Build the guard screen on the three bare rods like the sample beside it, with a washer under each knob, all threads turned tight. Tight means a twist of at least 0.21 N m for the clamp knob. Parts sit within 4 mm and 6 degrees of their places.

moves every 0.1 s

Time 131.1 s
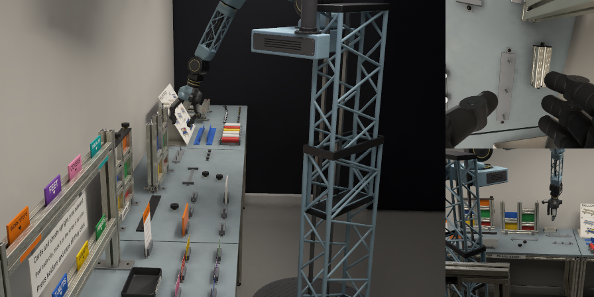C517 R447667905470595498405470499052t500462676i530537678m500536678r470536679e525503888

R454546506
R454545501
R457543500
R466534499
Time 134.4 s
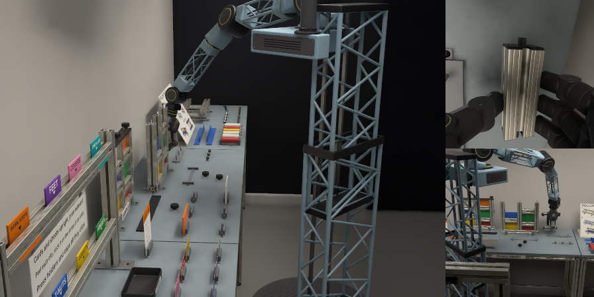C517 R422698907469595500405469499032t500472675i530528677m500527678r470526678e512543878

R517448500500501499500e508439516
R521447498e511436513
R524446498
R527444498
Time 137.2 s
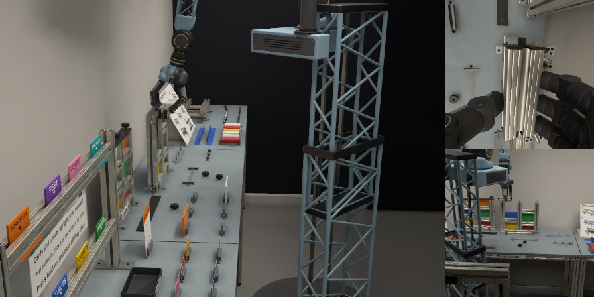C517 R440627807473596502404473506032t500472675i530528677m500527678r470526678e485448802

hold
hold
hold
R501499501
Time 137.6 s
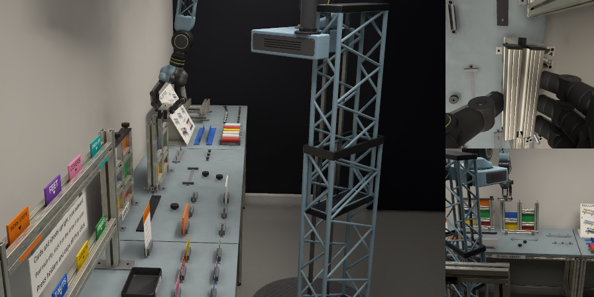C517 R440627806473596502404473506032t500472675i530528677m500527678r470526678e485448802

hold
hold
R495500507
R489500516
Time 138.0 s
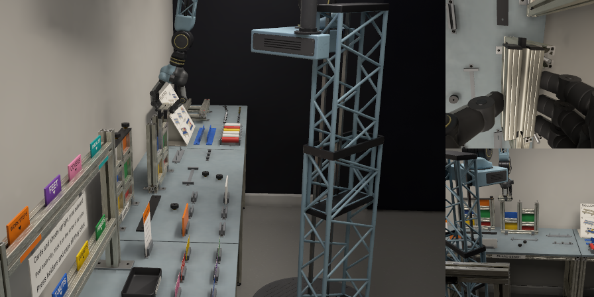C517 R439627807473596502404473506032t500472675i530528677m500527678r470526678e485448803

R480500525500499499500
R474501529
R477506521
R484512510
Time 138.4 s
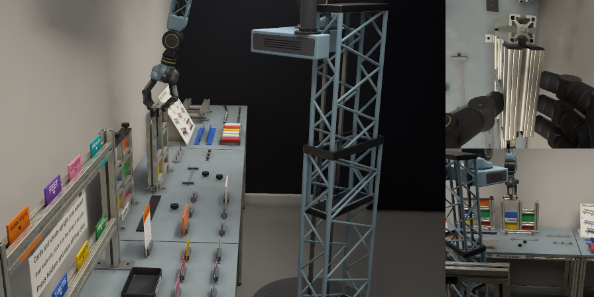C517 R430628818474597502404474505032t500472675i530528677m500527678r470526678e485452812

R492513502
R498512499500499500500
R500510500
R501509500
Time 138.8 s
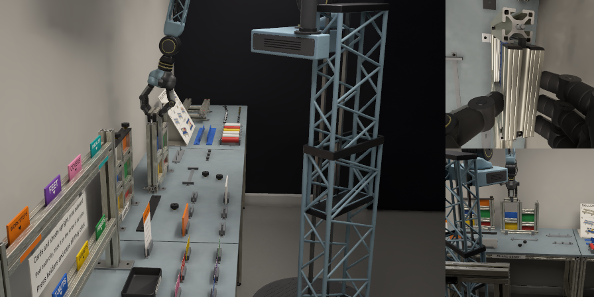C517 R428634818474597501403474504032t500472675i530528677m500527678r470526678e482457814

R501509500
R500508500
hold
R501501500
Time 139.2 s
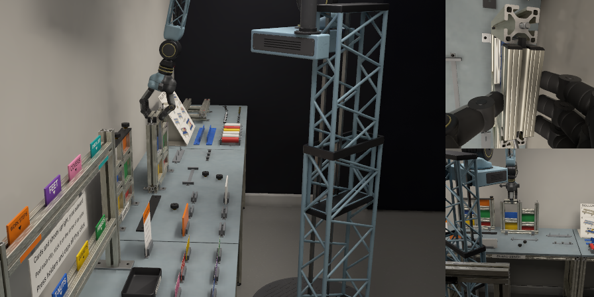C517 R428637818474597501403474504032t500472675i530528677m500527678r470526678e480460814

hold
hold
R500510500
R500522500
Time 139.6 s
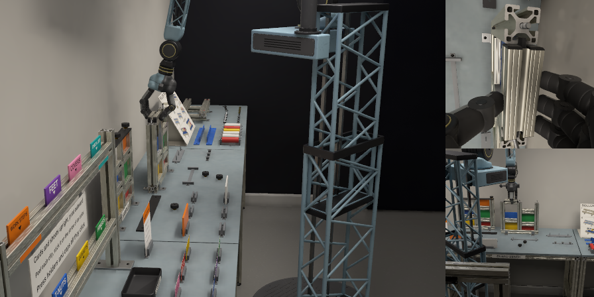C517 R428638818474597501404474504032t500472675i530528677m500527678r470526678e479461814

R500534500
R500539500
R501534500
R501524500
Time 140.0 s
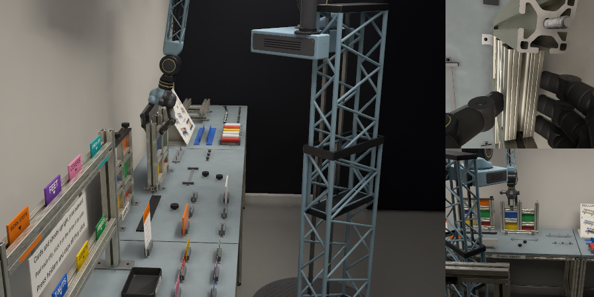C517 R428654818474597501403474504032t500472675i530528677m500527678r470526678e473475814

R501516500
R501512500t500523491i500488497m500487496r500488497
R500507500t500508498i500496499m500496499r500496499
R500502500t500499500i500501500m500501500r500501500
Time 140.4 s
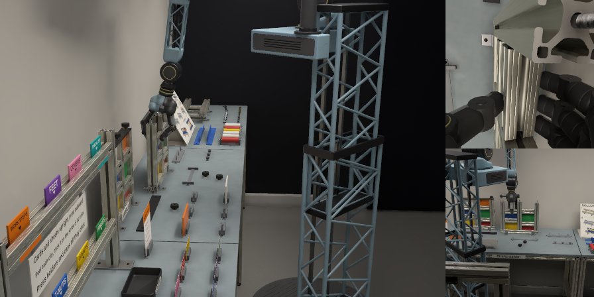C517 R428659818474597501403474504033t500471676i530528677m500528678r470527678e471480815

hold
Ri500501500
Rt500500499i500501500m500501500r500501500
Rt500498500i500503500m500503500r500503500
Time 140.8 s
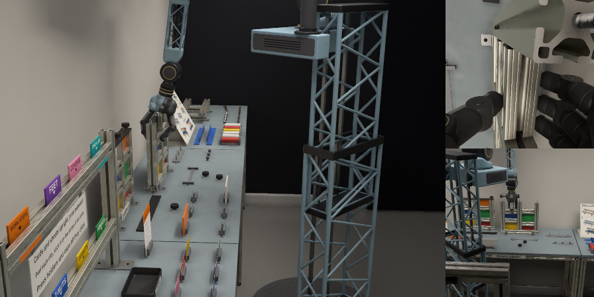C517 R428659818474597501404474504037t500469676i530530678m500529678r470529678e471480815

Rt500493500i500507500m500507500r500508500
Rt500491500i500507500m500507500
Rt500494500i500504500
Rm500502500
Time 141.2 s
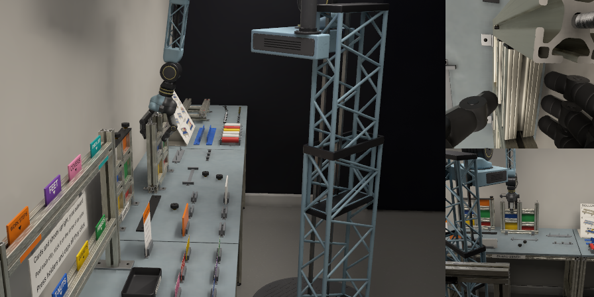C517 R428659818474597501404474504052t500462676i530537678m500536678r470536678e471480815

hold
hold
hold
R500490500
R503479500
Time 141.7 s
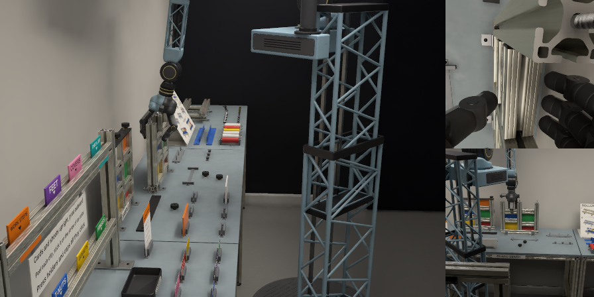C517 R428658818474597501404474504052t500461676i530537678m500537678r470536678e472479814

R515470499
R530469498
R545476497
R556487496t500501500i500499500m500498500r500498500e512480507
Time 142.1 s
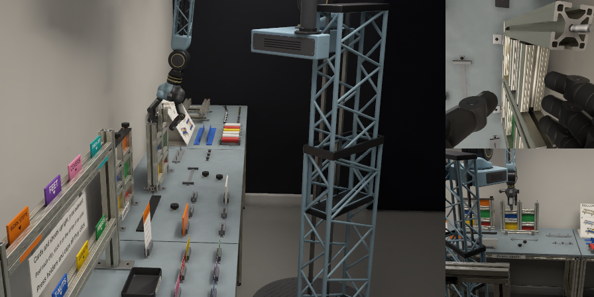C517 R439646818474596501404474504052t500461676i530537678m500537678r470536678e477465814

R559504493t500505500i500495500m500495500r500495500e504497508
R556518490t500508500i500492500m500492500r500491500e495514504
R550530482t500511500i500490500m500490500r500489500e485529496
R544534474500501500500t500512500i500489500m500489500r500489500e479538488
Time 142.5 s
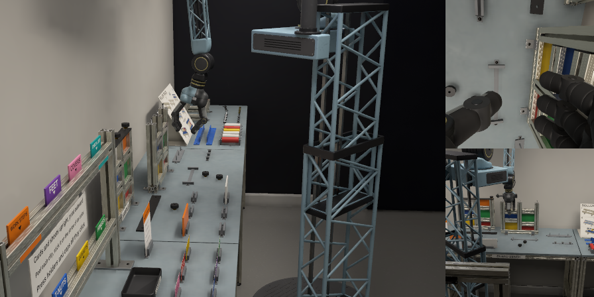C517 R463652813474596501404474504038t500468676i530530678m500529678r470528678e476470816

R542535467t500501500i500501500m500499500r500499500e476543480
R540533463t500508498i500496499m500496499r500495499e477544474
R539531460500500500500t500501500i500499500m500499500r500498500e479546471
R539529458t500504500i500496500m500496500r500495500e482548471
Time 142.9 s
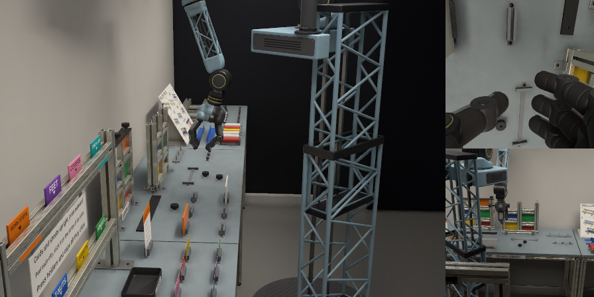C517 R480666798473596502404473505025t500475675i530525677m500524678r470522678e466489806

R538528458500501501500t500503501i500497501m500496501e483549467
R537527458i500496500
R536526457t500504499i500498500m500498499r500497499
R534525460t500514495i500493498m500492497r500492498
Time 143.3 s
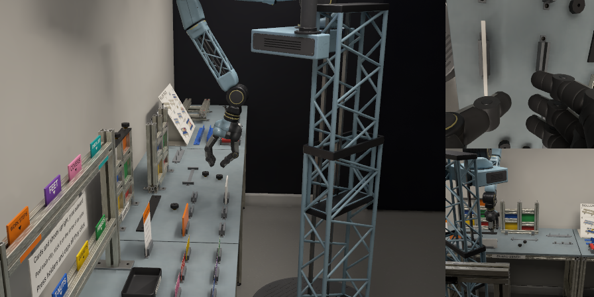C517 R496677780473596502404472506019t500478676i530521678m500520678r470519678e461510791

R527519470t500500501i500498500m500499500r500501500
R518513480t500497502m500501501r500502501
R508506490t500494502r500504501
R503502497
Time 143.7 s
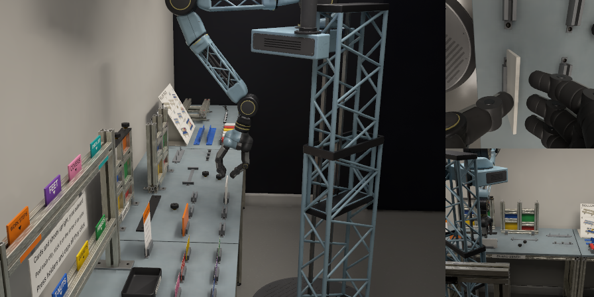C517 R504684771473596502404472506016t500480676i530519678m500519678r470519678e460522783

hold
hold
R498505506
R497512511
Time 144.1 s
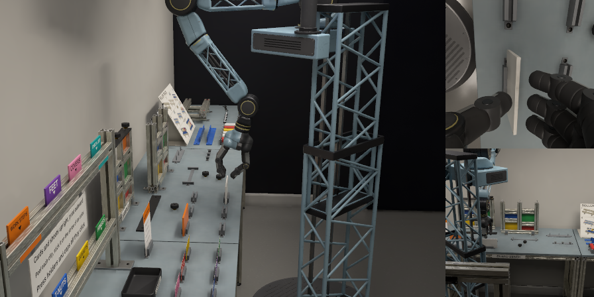C517 R504684771473596502404472506017t500478676i530519678m500519678r470519678e460522784

R497519512
R498522509
R499521505
R500517502t500501500i500499500m500498500r500498500
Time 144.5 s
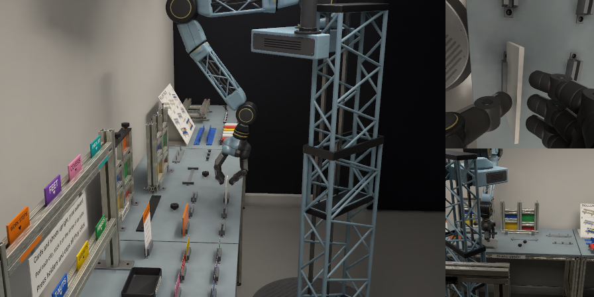C517 R503693775473596502404473506017t500478676i530519678m500519678r470519678e460530787

R501510501t500505500i500496500m500495500r500495500
R500503500
Rt500505500i500496500m500495500r500495500
Rt500505500i500496500m500495500r500495500
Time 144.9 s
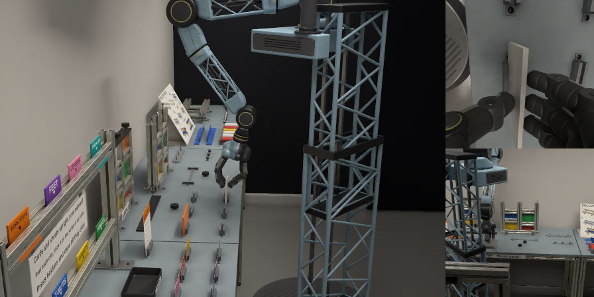C517 R503696775473596502404473506008t500483676i530515678m500514678r470515678e461532787

Rt500505500i500496500m500495500r500495500
Rt500505500i500496500m500495500r500495500
Rt500499500i500495500m500500499r500499500
Rt500503499i500499500m500498499r500498499
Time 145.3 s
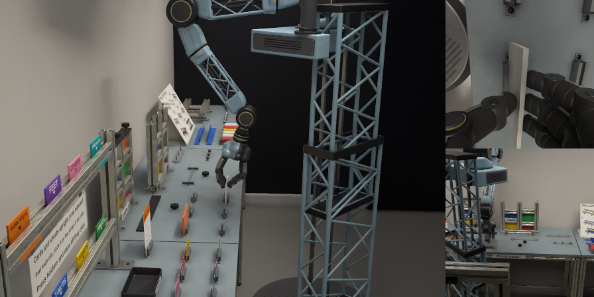C517 R503695775473596502404473506003t500485677i530512678m500511679r470511679e460532787

Rt500508497i500498499m500496498r500496498
Rt500512495i500497498m500494498r500495498
Rt500513495i500495498m500493498r500494498
R500499500t500512495
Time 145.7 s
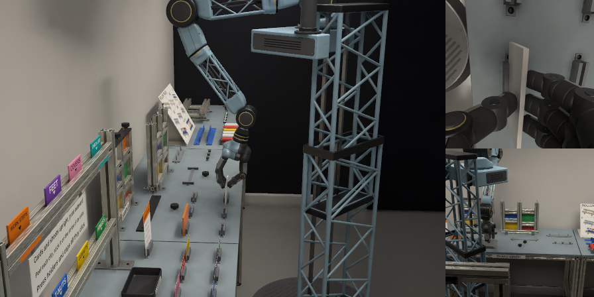C517 R503696775473596502404473506002t500486676i530512678m500511678r470511678e460532787

R500491500i500495498
R499480501
R494466503
R488456507
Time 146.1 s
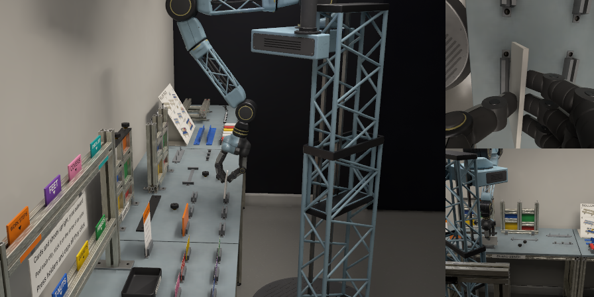C517 R502688776473596502404473506001t500486676i530511678m500511678r470510678e460524788

R477455512500500499500
R468459517
R462460520500500498500
R461459520
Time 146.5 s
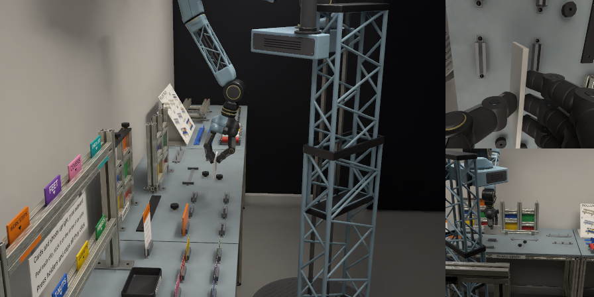C517 R490669782474597502404474506001t500486676i530511678m500511678r470510678e462497793

R460459520500500498500
R460459520
R460459520500500498500
R461459521
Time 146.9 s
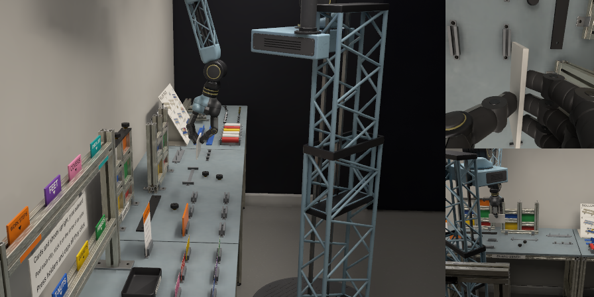C517 R473652790477597502403476506001t500486676i530511678m500511678r470510678e471471797

R461459521500500499500
R461460520500500498500
R460460520
R460459520500500499500
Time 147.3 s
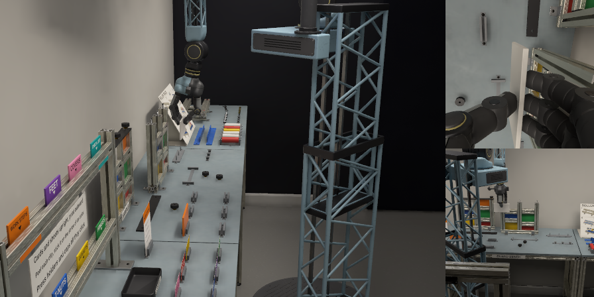C517 R456635799479598502402479506001t500486676i530511678m500511678r470510678e481452800

R463460519500500499500
R465463518500500498500
R473472514
R481481510
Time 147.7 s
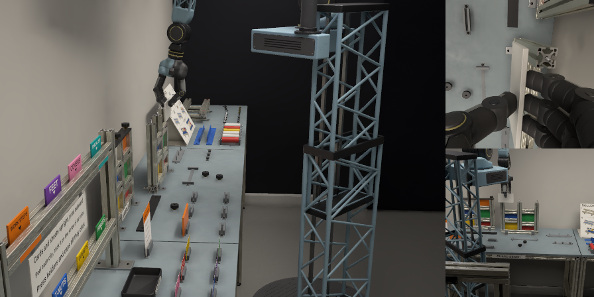C517 R441620806481598502402481506001t500486676i530511678m500511678r470510678e489442801

R491490505
R497496502
R500500500
hold
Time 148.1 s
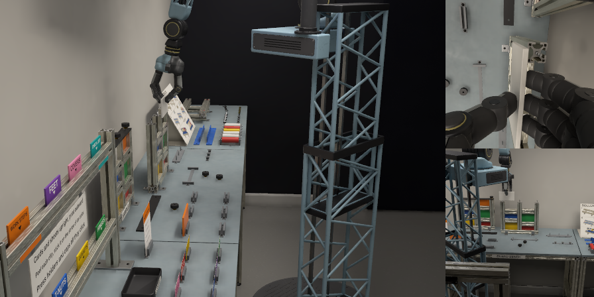C517 R439617807481598502402481506001t500486676i530511678m500511678r470510678e490440801

hold
hold
R495500506
R487501512
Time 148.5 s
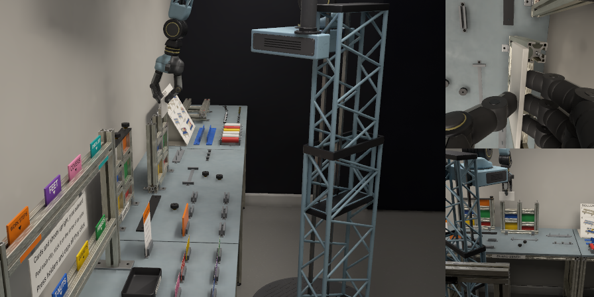C517 R438617808481598502402481506001t500486676i530511678m500511678r470510678e490441802

R479503518
R474505520501499500500
R479509514
R488513505
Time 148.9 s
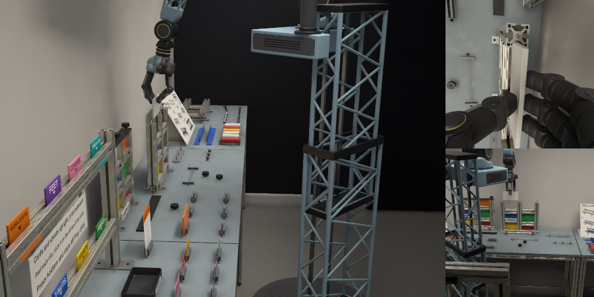C517 R429620815481598502402481505001t500486676i530511678m500511678r470510678e487446805

R495513501
R499511500
R500509500
R501509500
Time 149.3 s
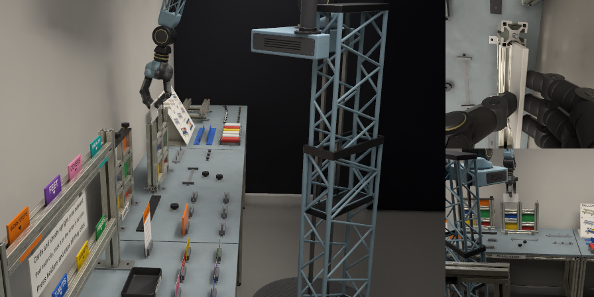C517 R427625815481598502402481505001t500486676i530511678m500511678r470510678e484450806

R501508500
R500507501
R500504500
hold
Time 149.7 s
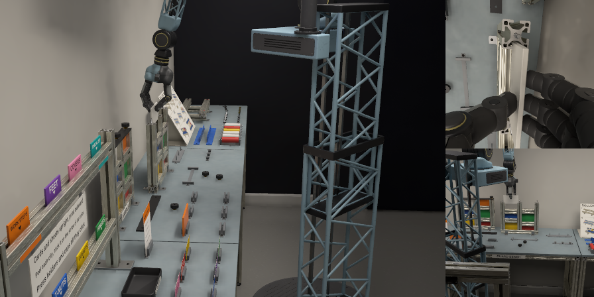C517 R427628815481598502402481505001t500486676i530511678m500511678r470510678e482453806

hold
hold
R500507501
R500516501
